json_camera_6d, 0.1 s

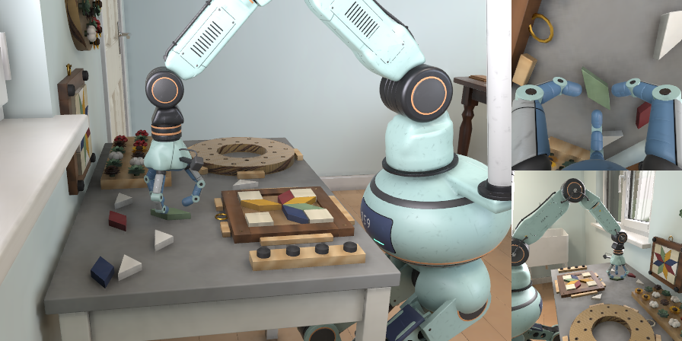R -178 76 1092, -1 95 31, -95 9 -29, 47, tips 0 -32 133, 27 16 133, -27 16 133. Base. Camera 443, 1 -95 -32
{"arm": {"position": [-0.178, 0.076, 1.092], "rotation": [0.302, 0.301, -0.905, -0.953, 0.089, -0.288], "gripper": 0.047, "thumb": [0.000, -0.032, 0.133], "index": [0.027, 0.016, 0.133], "middle": [-0.027, 0.016, 0.133]}, "base": [0.000, 0.000, 0.000]}

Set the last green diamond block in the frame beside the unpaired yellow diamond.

{"arm": {"position": [-0.179, 0.079, 1.093], "rotation": [0.303, 0.301, -0.904, -0.953, 0.089, -0.290], "gripper": 0.047, "thumb": [0.000, -0.032, 0.133], "index": [0.027, 0.016, 0.133], "middle": [-0.027, 0.016, 0.132]}, "base": [0.000, 0.000, 0.000]}
